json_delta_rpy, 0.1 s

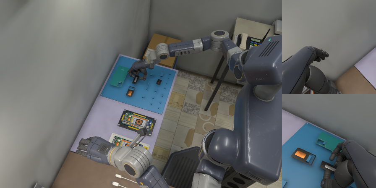R 589 -156 864, -6 27 -96, 98 17 -2, 16, tips 17 25 106, 17 68 108, 7 44 74, -10 40 66, -21 39 59. L 452 389 1158, 26 0 -97, -97 0 -26, 96, tips 15 12 123, 21 -106 124, 4 -106 125, -12 -107 122, -28 -104 102. Base. Camera 195 613 2029, 23 -50 -84, -88 -48 4

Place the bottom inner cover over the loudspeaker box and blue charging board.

{"right": {"position": {"x": 2.7, "y": -4.9, "z": -1.0}, "rotation": {"roll": -0.1, "pitch": -0.2, "yaw": 0.0}, "thumb": {"thumb_x": -0.3, "thumb_y": 1.0, "thumb_z": 0.1}, "index": {"index_x": 0.2, "index_y": 1.4, "index_z": -0.1}}}
